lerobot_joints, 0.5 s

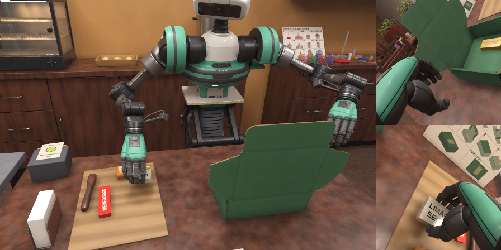R joints -5 47 10 118 39 -67 17, 457 -367 820, 1 0 -100, 100 -3 1, 47, tips 16 15 125, 21 77 126, 4 76 125, -13 76 122, -27 74 109. L joints 34 64 -23 108 88 -54 -24, 529 244 944, 18 -18 -97, -68 69 -25, 42, tips 15 -18 125, 21 -75 125, 4 -75 125, -13 -75 122, -28 -78 109. Torso joints 239. Base. Camera 1144 -342 1331, -88 17 -44, 18 98 2
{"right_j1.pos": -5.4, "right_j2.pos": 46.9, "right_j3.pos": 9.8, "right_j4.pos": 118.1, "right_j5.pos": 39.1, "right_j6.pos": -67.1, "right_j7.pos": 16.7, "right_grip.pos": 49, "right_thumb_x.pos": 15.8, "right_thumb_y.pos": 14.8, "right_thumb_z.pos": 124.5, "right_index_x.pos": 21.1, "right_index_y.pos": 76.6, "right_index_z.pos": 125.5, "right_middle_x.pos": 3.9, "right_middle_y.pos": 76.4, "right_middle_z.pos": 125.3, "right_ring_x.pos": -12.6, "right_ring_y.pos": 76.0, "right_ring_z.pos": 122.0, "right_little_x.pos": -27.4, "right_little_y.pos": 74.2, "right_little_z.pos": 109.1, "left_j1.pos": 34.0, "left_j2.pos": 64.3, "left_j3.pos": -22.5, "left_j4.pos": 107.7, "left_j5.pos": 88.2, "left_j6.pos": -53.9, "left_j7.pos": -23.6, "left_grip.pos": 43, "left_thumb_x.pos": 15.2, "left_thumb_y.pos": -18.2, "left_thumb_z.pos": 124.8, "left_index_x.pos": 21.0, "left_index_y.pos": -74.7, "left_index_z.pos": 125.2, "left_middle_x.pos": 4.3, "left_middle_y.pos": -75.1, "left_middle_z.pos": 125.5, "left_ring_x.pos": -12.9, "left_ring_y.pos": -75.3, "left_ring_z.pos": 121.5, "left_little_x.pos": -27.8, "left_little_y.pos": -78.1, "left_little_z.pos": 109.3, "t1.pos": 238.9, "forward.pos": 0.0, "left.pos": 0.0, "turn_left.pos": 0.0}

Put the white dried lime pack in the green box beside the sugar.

{"right_j1.pos": -4.5, "right_j2.pos": 47.9, "right_j3.pos": 10.5, "right_j4.pos": 119.3, "right_j5.pos": 40.6, "right_j6.pos": -69.2, "right_j7.pos": 16.9, "right_grip.pos": 34, "right_thumb_x.pos": 14.4, "right_thumb_y.pos": 22.5, "right_thumb_z.pos": 123.6, "right_index_x.pos": 21.2, "right_index_y.pos": 71.0, "right_index_z.pos": 124.6, "right_middle_x.pos": 3.9, "right_middle_y.pos": 72.0, "right_middle_z.pos": 124.3, "right_ring_x.pos": -12.5, "right_ring_y.pos": 73.9, "right_ring_z.pos": 121.8, "right_little_x.pos": -27.5, "right_little_y.pos": 71.5, "right_little_z.pos": 109.1, "left_j1.pos": 33.9, "left_j2.pos": 64.3, "left_j3.pos": -22.5, "left_j4.pos": 107.7, "left_j5.pos": 88.2, "left_j6.pos": -53.9, "left_j7.pos": -23.6, "left_grip.pos": 44, "left_thumb_x.pos": 15.1, "left_thumb_y.pos": -18.3, "left_thumb_z.pos": 124.8, "left_index_x.pos": 21.0, "left_index_y.pos": -74.8, "left_index_z.pos": 125.2, "left_middle_x.pos": 4.4, "left_middle_y.pos": -75.2, "left_middle_z.pos": 125.4, "left_ring_x.pos": -12.9, "left_ring_y.pos": -75.4, "left_ring_z.pos": 121.5, "left_little_x.pos": -27.7, "left_little_y.pos": -78.2, "left_little_z.pos": 109.3, "t1.pos": 238.9, "forward.pos": 0.0, "left.pos": 0.0, "turn_left.pos": 0.0}
